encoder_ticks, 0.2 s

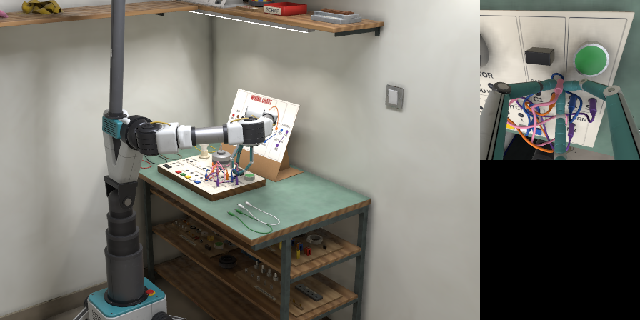R joints 102 41 -102 86 -69 82 -19, 541 -101 887, -18 20 -96, -48 -87 -9, 6, tips 0 -11 199, 6 7 199, -6 5 198. Torso joints 282. Base. Camera -1109 -2290 1935, 57 75 -34, 79 -61 0
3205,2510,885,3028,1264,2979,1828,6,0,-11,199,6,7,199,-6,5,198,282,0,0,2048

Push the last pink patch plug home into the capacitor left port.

3212,2507,888,3030,1268,2986,1834,0,0,0,195,-6,-3,194,4,-2,194,282,0,0,2048
